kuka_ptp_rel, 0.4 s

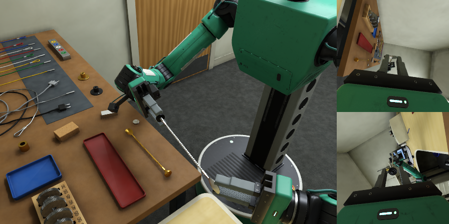R joints 42 18 -32 97 -79 52 58, 627 37 210, 13 99 0, -27 3 -96, 36. L joints 24 43 -6 102 -69 49 -141, 651 282 210, 55 -84 0, 1 1 100, 23. Torso joints 546. Camera 917 463 651, -46 -62 -64, -80 60 1

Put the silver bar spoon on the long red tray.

R: PTP_REL {A1 -1.37, A2 -2.05, A3 2.70, A4 0.17, A5 -2.53, A6 2.36, A7 -47.13}
L: GRIP(0.3)
